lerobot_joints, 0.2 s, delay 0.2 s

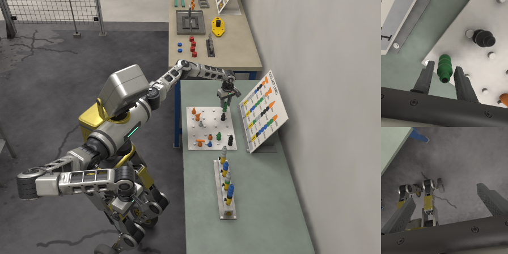R joints -10 121 30 115 -55 92 -143, 335 -315 1094, 0 0 -100, 0 -100 0, 110. L joints 88 95 -112 56 -77 70 -71, 239 714 819, 0 0 -100, -51 -86 0, 36. Torso joints 372. Base. Camera 829 -810 2193, -34 63 -70, 86 50 3
{"right_j1.pos": -9.7, "right_j2.pos": 120.6, "right_j3.pos": 29.8, "right_j4.pos": 115.3, "right_j5.pos": -55.1, "right_j6.pos": 92.0, "right_j7.pos": -143.3, "right_grip.pos": 100, "left_j1.pos": 88.4, "left_j2.pos": 94.6, "left_j3.pos": -112.0, "left_j4.pos": 56.4, "left_j5.pos": -76.6, "left_j6.pos": 70.5, "left_j7.pos": -71.4, "left_grip.pos": 33, "t1.pos": 372.3, "forward.pos": 0.0, "left.pos": 0.0, "turn_left.pos": 0.0}

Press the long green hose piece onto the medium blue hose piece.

{"right_j1.pos": -9.7, "right_j2.pos": 120.6, "right_j3.pos": 29.8, "right_j4.pos": 115.3, "right_j5.pos": -55.1, "right_j6.pos": 92.0, "right_j7.pos": -143.3, "right_grip.pos": 100, "left_j1.pos": 86.4, "left_j2.pos": 93.2, "left_j3.pos": -114.6, "left_j4.pos": 55.1, "left_j5.pos": -73.0, "left_j6.pos": 67.1, "left_j7.pos": -72.4, "left_grip.pos": 33, "t1.pos": 372.4, "forward.pos": -0.2, "left.pos": 0.0, "turn_left.pos": 0.0}
